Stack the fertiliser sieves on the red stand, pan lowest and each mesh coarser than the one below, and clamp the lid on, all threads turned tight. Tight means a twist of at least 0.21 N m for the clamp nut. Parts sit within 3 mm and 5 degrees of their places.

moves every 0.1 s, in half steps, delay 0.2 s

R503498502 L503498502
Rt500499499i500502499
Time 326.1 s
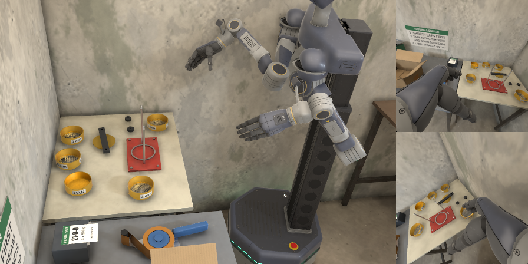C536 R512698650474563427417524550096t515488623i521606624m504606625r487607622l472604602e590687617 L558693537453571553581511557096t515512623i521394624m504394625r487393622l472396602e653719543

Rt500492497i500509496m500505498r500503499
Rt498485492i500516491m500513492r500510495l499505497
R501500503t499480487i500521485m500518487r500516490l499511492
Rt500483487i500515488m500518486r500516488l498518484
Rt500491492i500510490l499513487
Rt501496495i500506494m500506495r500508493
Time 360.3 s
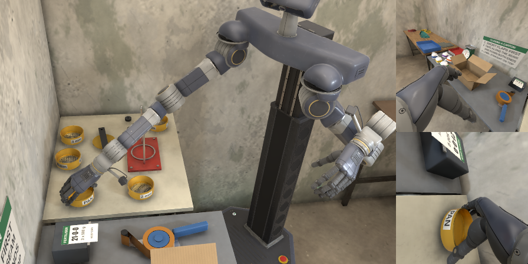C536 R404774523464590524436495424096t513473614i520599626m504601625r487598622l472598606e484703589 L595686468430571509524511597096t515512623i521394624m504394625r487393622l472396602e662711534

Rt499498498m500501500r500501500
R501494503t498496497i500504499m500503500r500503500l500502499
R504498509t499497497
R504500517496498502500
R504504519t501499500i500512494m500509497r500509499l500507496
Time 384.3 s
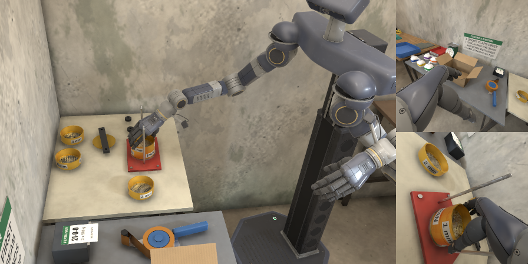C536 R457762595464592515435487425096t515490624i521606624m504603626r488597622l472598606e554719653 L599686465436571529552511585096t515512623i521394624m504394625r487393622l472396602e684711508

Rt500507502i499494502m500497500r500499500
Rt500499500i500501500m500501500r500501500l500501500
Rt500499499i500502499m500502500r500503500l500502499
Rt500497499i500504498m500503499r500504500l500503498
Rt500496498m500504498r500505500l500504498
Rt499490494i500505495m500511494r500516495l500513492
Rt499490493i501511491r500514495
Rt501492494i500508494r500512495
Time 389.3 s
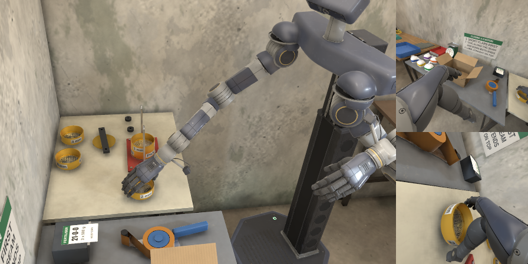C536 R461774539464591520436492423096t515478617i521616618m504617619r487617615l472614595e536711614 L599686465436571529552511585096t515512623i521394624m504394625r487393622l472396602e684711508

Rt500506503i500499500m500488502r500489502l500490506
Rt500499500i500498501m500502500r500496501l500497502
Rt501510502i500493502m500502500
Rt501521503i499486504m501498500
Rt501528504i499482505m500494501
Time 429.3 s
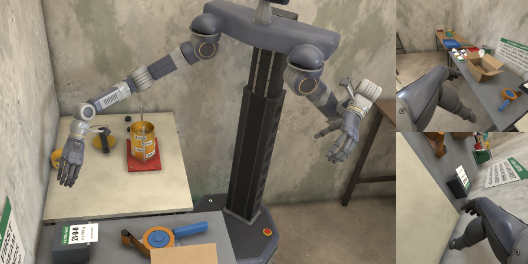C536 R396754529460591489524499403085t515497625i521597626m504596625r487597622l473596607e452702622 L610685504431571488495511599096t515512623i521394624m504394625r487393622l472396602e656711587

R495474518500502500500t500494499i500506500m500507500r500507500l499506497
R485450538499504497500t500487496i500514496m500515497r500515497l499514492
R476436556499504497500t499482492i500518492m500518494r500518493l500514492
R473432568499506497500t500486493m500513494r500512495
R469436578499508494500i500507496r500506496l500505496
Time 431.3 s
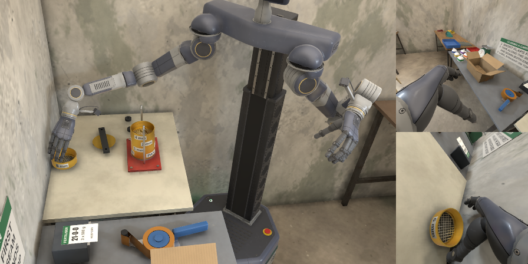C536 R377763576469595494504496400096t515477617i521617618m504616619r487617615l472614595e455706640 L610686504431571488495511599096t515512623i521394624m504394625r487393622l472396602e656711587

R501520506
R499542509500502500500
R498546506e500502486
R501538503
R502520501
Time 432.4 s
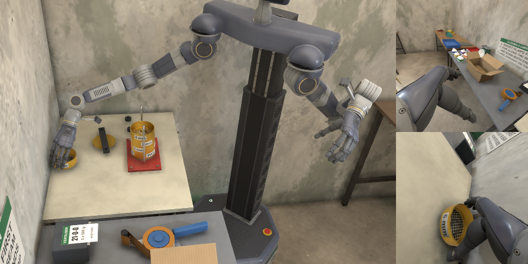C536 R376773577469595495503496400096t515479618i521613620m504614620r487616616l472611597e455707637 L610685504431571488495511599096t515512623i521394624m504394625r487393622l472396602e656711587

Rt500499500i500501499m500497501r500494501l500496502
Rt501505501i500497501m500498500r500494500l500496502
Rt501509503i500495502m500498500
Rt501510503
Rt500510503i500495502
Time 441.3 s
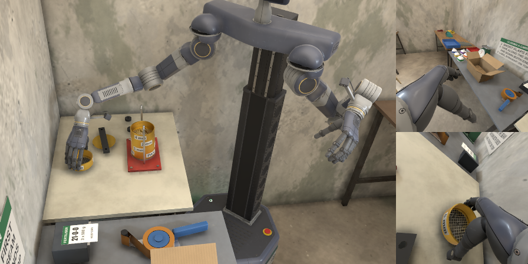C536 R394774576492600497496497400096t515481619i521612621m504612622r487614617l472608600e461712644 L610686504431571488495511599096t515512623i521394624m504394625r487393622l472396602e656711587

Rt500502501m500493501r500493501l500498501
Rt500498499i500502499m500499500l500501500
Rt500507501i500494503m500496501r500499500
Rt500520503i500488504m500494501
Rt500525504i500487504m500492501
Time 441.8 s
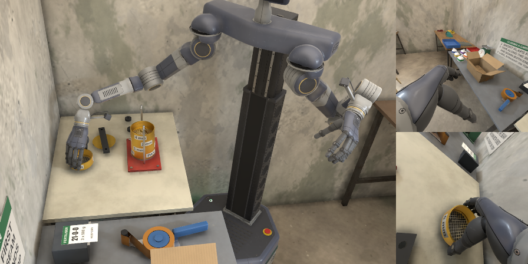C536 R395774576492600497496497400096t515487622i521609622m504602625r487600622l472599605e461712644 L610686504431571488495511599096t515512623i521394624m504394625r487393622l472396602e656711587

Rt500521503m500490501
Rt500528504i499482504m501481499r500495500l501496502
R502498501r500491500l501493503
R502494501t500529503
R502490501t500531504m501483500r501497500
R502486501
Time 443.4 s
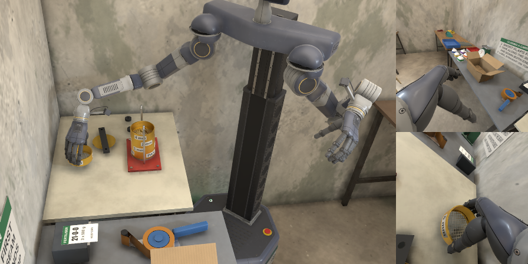C536 R395768576492600497496497400096t516489623i521602625m504601625r487597621l473593608e460711645 L610686504431571488495511599096t515512623i521394624m504394625r487393622l472396602e656711587

R502458501
R502450501e490484515
R502450501
R502458501
R502476501
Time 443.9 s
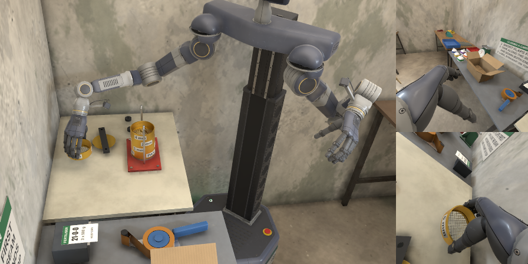C536 R394758576492600497496497400096t515489623i521602625m504601625r487597622l473593608e459709648 L610686504431571488495511599096t515512623i521394624m504394625r487393622l472396602e656711587

R501490503
hold
R502498501
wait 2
Ri499486503r500498500
hold
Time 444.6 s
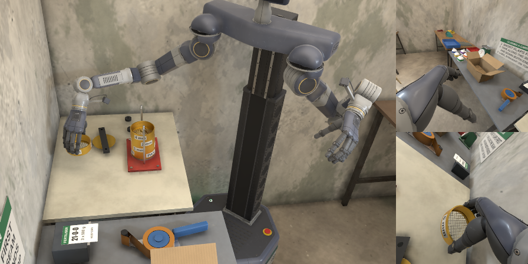C536 R395754576492600497496497400096t515489623i521603625m504601625r487598622l473593608e458708649 L610686504431571488495511599096t515512623i521394624m504394625r487393622l472396602e656711587

hold
B501502497
B502509487
R503498499 B504518473
B507527460
B509535449
Ri498486503r501497501 B511541440
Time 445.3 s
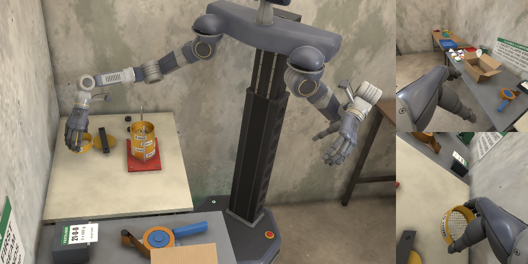C536 R396754582492600497490497401096t515490623i521603625m504601625r487598622l473593608e462708650 L606685498430571492500511599096t515512623i521394624m504394625r487393622l472396602e658711580

B513544434
B514547430
B514548428
B514546430
B513543435
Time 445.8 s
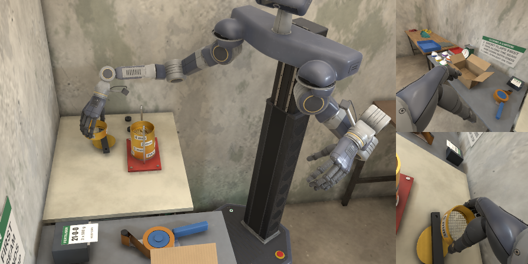C536 R407754605491600500466497406096t515490623i521603625m504601625r487598622l473593608e487708655 L591685472430571510525511596096t515512623i521394624m504394625r487393622l472396602e660711541

B511539442
B509533451
B507525462
B504516475
R501500506 B502507489
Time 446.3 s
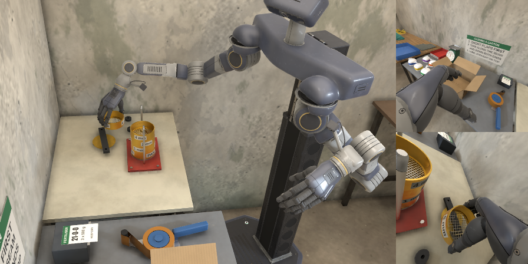C536 R422754623491600502445497416096t515490623i521603625m504601625r487598622l473593608e512708654 L570686452435571526546511588096t515512623i521394624m504394625r487393622l472396602e653711502

hold
hold
hold
hold
hold
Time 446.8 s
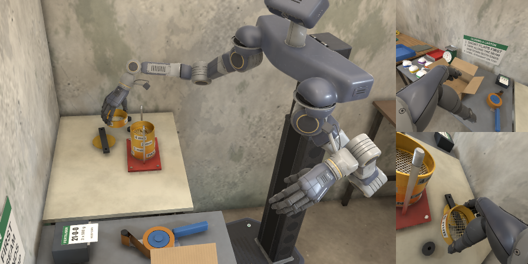C536 R424754627492600502443497418096t515490623i521603625m504601625r487598622l473593608e517708654 L567685451435571527549511587096t515512623i521394624m504394625r487393622l472396602e651711495

R504474498
R507450497500502500500
R513426491
R521412482500504500500
R529406473500506500500e507478523
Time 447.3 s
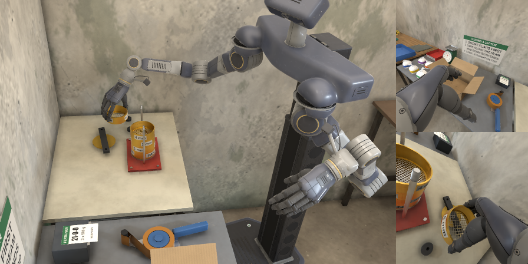C536 R425747626492600502442497418096t515490623i521603625m504601625r487598622l473593608e517707655 L567686450435571527549511587096t515512623i521394624m504394625r487393622l472396602e651711495

R536408466500504500500
R543412459500504500500
R550420451501506498500
R556430446501506498500
R561440442500506500500t500531504i499487503m502482500r500498500e502490511
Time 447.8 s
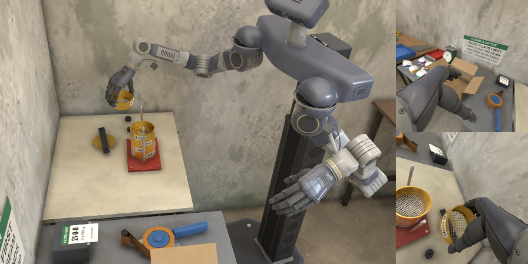C536 R434722616491600503439497421096t515490623i521603625m504601625r487598622l473593608e519702660 L567686450435571527549511587096t515512623i521394624m504394625r487393622l472396602e651711495

R566462438498506499500e506496506
R569486437498504499500e508510498
R560522443500504500500e518528490
R548552455501504498500
R534572469499504497500
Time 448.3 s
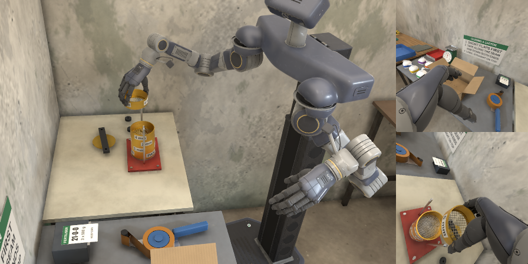C536 R451712600491600504434497425096t515490623i521604625m504601626r487598622l473593608e520701662 L567686450435571527549511587096t515512623i521394624m504394625r487393622l472396602e651711495

R521582482
R510570492500502500500
R505548496e525524490
R503524499e515510498
Re506504499
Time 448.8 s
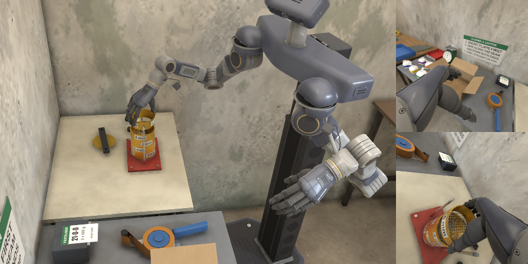C536 R457732593493600504432498427096t515490623i521604625m504601626r487598622l473593608e530714656 L567686450435571527549511587096t515512623i521394624m504394625r487393622l472396602e651711495

hold
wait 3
R501498503
R501498506t499530504m501482500r501497501
hold
R502498501
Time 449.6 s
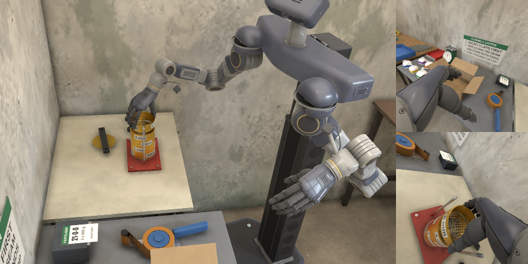C536 R457734593493600504432498427096t515490623i521604625m504601626r487598622l473593608e532715656 L567686450435571527549511587096t515512623i521394624m504394625r487393622l472396602e651711495

hold
Rr500498500
R502502501
R502510501501500503500
R503514499
R503512499501500503500
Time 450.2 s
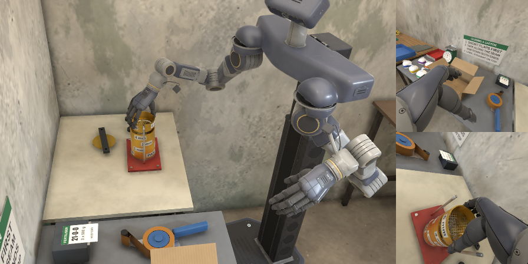C536 R457734594493600504432498427096t515490623i521604625m504601626r487598622l473593608e532716656 L567686450435571527549511587096t515512623i521394624m504394625r487393622l472396602e651711495

R502510501
R502510501
R502508501
hold
hold
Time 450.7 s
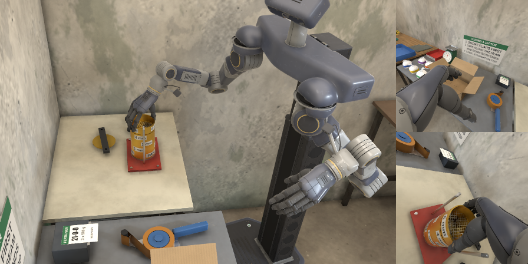C536 R457738594491599505432497427096t515490623i521604625m504601626r487598622l473593608e535718654 L567686450435571527549511587096t515512623i521394624m504394625r487393622l472396602e651711495

Rt500515503i499494501m500491500r500499500
Rt499500500i500499500m500499500r500500501
Rt500499499i500501500m500501500r500502500l500502500
Rt500498498i500503499m500503500r500503500l500503499
Rt500497498i500503499m500504500r500504500l500504498
Rt500493496i500510495m500510496r500512496l500508496
Rt497490495i500511494m500512494r501512495l500511494
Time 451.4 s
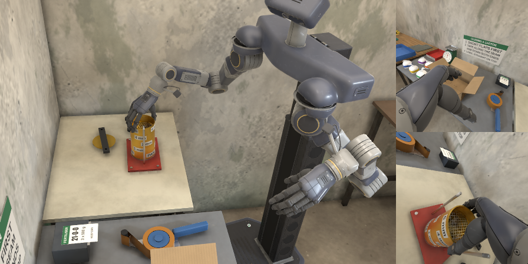C536 R457738594491599505432497427096t515487622i521606624m504604626r487600622l473595607e535718654 L567686450435571527549511587096t515512623i521394624m504394625r487393622l472396602e651711495

Rt500494497i500508495r501511495l500516490
Rt501497499i500503498m500505497r500508496
hold
R501500498l499504497
Rt500499499
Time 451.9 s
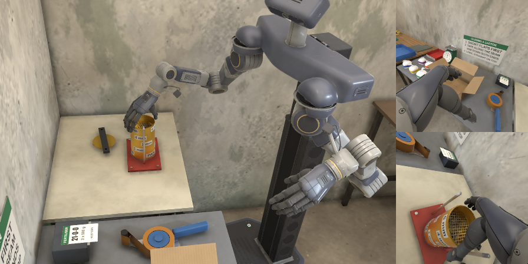C536 R457738594491599505432497427096t515478618i521617618m504616620r488616616l473612597e535718654 L567686450435571527549511587096t515512623i521394624m504394625r487393622l472396602e651711495

R500482500i500499500
R500454500
R502436501e464466520
R502430501e463462521
R502446501e470470514
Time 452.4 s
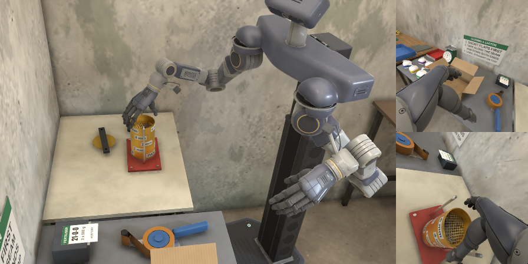C536 R457732593491599505432497427096t515477617i521616618m504617619r487617616l472614595e532716655 L567686450435571527549511587096t515512623i521394624m504394625r487393622l472396602e651711495

R502476501
R503494499
hold
hold
hold
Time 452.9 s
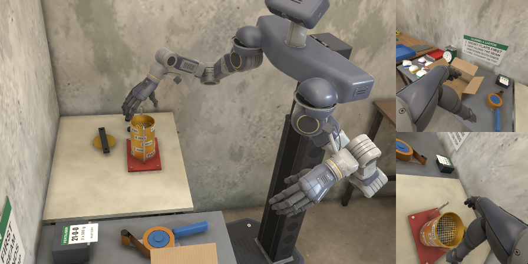C536 R457723593491599505432497427096t515477617i521616618m504617619r487617615l472614595e526710658 L567686450435571527549511587096t515512623i521394624m504394625r487393622l472396602e651711495

hold
Rt500501501i500499501r500498500
Rt500504503i501496504m501497502r500477504l500492506
Rt502508505i502491506m502493504r501440491l503462512
Rt500509505i502491505m502491505r502429462l506432494
Rm501493504r502452452l506436462
Ri501497501r501483462l504466456
Rr501497487l501493471
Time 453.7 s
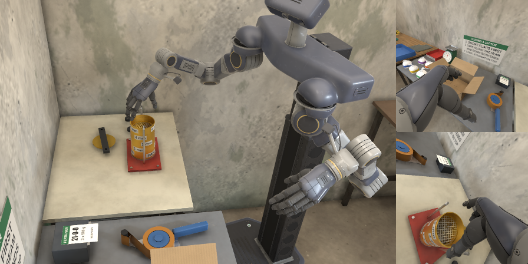C536 R457723593491599505432497427096t516484621i523609623m506610623r488557605l475573606e526710658 L567686450435571527549511587096t515512623i521394624m504394625r487393622l472396602e651711495

Rr501500497
R499496502t500504501i500493501m500495500r501500497l501500496
R485484509500504500500t500512501i500484501m500488500
R466472516498508499500t500511501m500488500r500500497
R441480526498512499500t500513500i500488500m500488500
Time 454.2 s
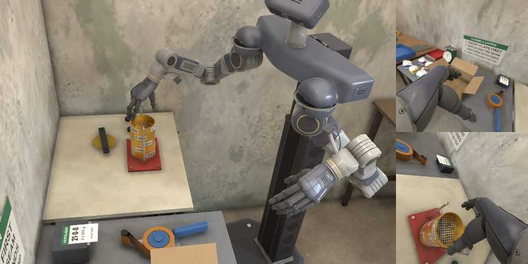C536 R457723593491599505432497427096t515488623i524604625m506606625r490540569l479539561e526710658 L567686450435571527549511587096t515512623i521394624m504394625r487393622l472396602e651711495

R421500535498514499500t500512500i500488500m500488500
R411520538497516498500t500514500i500489500m500488500
R411534538497520498500t500507500i500495500m500489500
R417548537496522500500t500505500i500498500m500495500e481496485
R422558536497522501500t500504500i500499500m500496500
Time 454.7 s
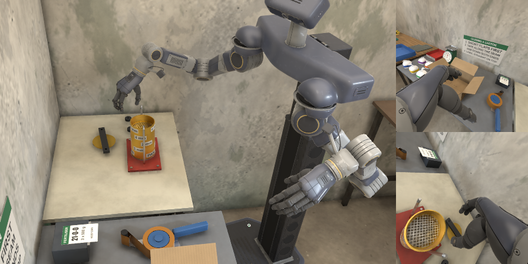C536 R439721601494600504424498435060t515508624i524581625m506585625r490540566l479539560e517705657 L567686450435571527549511587096t515512623i521394624m504394625r487393622l472396602e651711495

R432570532497524501500t500503500i500498500m500499500
R441580526497524501500t500510499i499494499m500495499r500500498l500501498
R450588523497522501500t500502500i500498500m500499500r499500500l500501500
R459594519498520499500t500499500i500502500l500500501
R473598513498518499500r500500501e495520475
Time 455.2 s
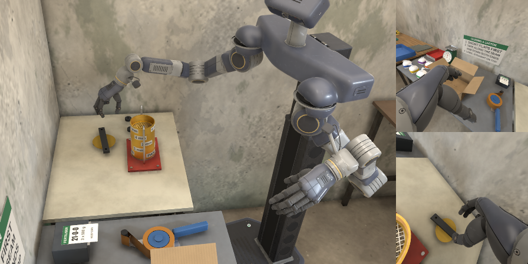C536 R418739610496600501412497453046t515516624i524577625m506578625r490540566l479539559e512706651 L567686450435571527549511587096t515512623i521394624m504394625r487393622l472396602e650711495

R483594508497516501500i500502500e500520478
R494578506497512501500
R499554502499508502500
R502528501
hold
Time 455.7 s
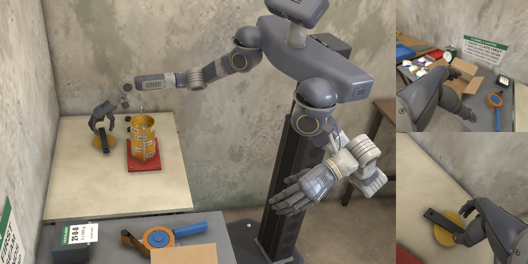C536 R411764613498600499405498468048t515515624i524578625m506578625r490540566l479539560e511711644 L567685450435571527549511587096t515512623i521394624m504394625r487393622l472396602e651711495

hold
hold
R500516500
R500530500
R503530499
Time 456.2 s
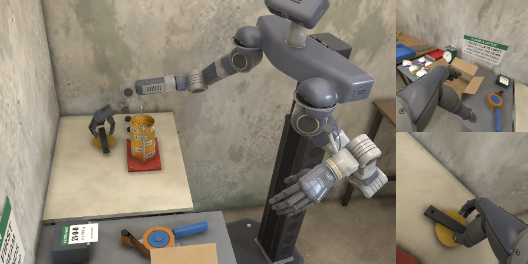C536 R410768613497600499405497470048t515515624i524578625m506578625r490540566l479539560e511712643 L567686450435571527549511587096t515512623i521394624m504394625r487393622l472396602e651711495

R503524499
R503514499
R502502501
hold
hold
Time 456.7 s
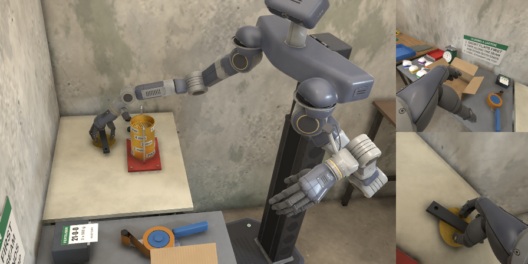C536 R410774613497600499405497469048t515515624i524578625m506578625r490540566l479539560e511713641 L567686450435571527549511587096t515512623i521394624m504394625r487393622l472396602e651711495

Rt500504500i500496500m500496500
Rt500512500i500488500m500488500
R502502501
Rt500511500i500488500m500488500
Rt500510500i500495500m500498500
Rt500502499i500498499m500498498l500500499
Rt501511497i499495498m500494497r500500497l500500498
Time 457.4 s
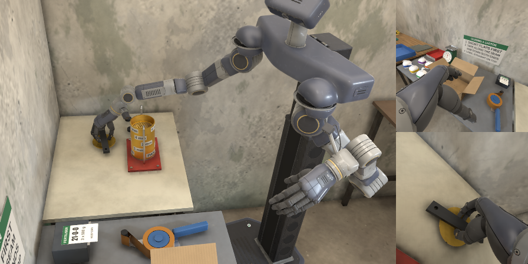C536 R410774613497600499405497469026t515526624i524567626m506567626r490540566l479539560e511713641 L567686450435571527549511587096t515512623i521394624m504394625r487393622l472396602e651711495

Rt502520493i498490496m500489495l501500497
Rt502522493i498489497m500488496r500500497
Rt502523492i498487496m500487495r500500497l501501497
R502500501r500500497
R502498501r500500497l500500498
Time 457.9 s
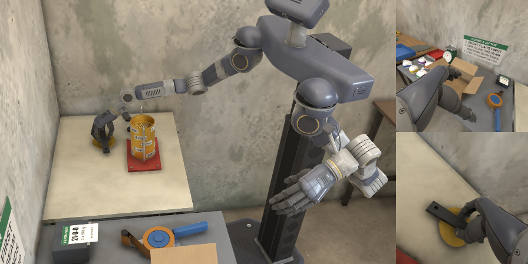C536 R410774613497600499405497469023t515528624i523566625m506566625r490540563l479539557e511713641 L567686450435571527549511587096t515512623i521394624m504394625r487393622l472396602e651711495

R502494501r500500497l500500498
R502488501
R501478498r500501497l500501498
R501472498
R502466501
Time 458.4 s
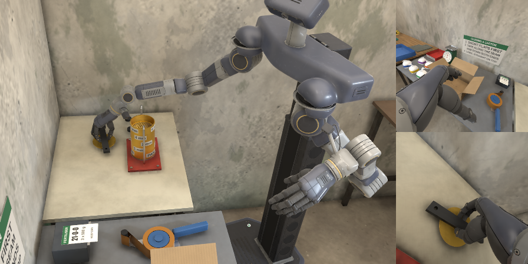C536 R411774613498600499405497470023t515528624i523566625m507566625r490540559l479540554e511713641 L567686450435571527549511587096t515512623i521394624m504394625r487393622l472396602e651711495

R502462501r499501499l500501499
R502464501e495488511
R502478501e495488508
Ri499488497r500501499l500501499
hold
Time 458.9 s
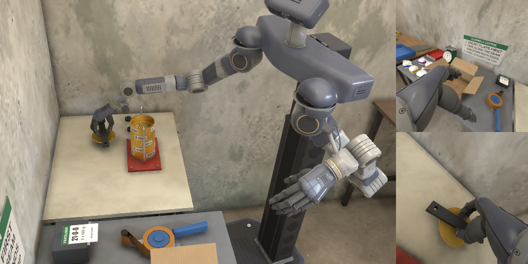C536 R410765613497600499405497470023t515528624i523565625m507566625r490542557l478541552e511712643 L567685450435571527549511587096t515512623i521394624m504394625r487393622l472396602e651711495

hold
R503476499500502500500
R506454499
R513434494500502500500
R523420491500504500500
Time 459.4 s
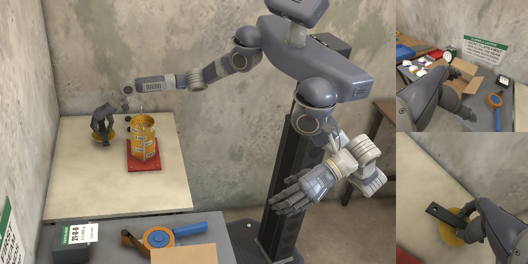C536 R411763613497600499405497470023t515528624i524565625m507566625r490542556l478542551e511711644 L567686450435571527549511587096t515512623i521394624m504394625r487393622l472396602e651711495

R534414488500504500500
R543414485500504500500e510488525
R550418482498506499500
R556422479499506497500
R563428476499504497500
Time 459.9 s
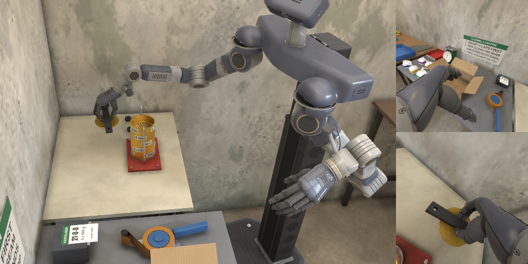C536 R417742610497600499404497473023t515528624i524565625m507566625r490542556l478542551e514709650 L567686450435571527549511587096t515512623i521394624m504394625r487393622l472396602e651711495

R567432474500506500500
R573440471500506500500e509496513
R576446470498504499500e507496512
R580456468499504497500e506500506
R582470469499504497500e507506500
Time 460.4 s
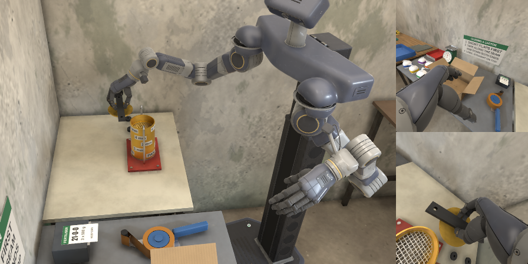C536 R435723604497600499402497479022t515528624i524565625m507566625r490542556l478542551e517708653 L567686450435571527549511587096t515512623i521394624m504394625r487393622l472396602e651711495

R572492473498504499500e515516498
R557512477
R536526485501502498500
R518530495
R508520498
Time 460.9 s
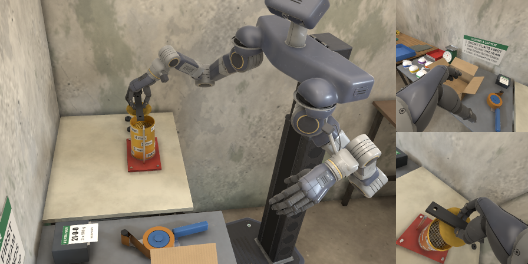C536 R454718596497600498402496483022t515528624i524565625m507566625r490542556l478542551e521711653 L567686450435571527549511587096t515512623i521394624m504394625r487393622l472396602e651711495

R503504499498500499500
hold
R502498501
hold
R503504502
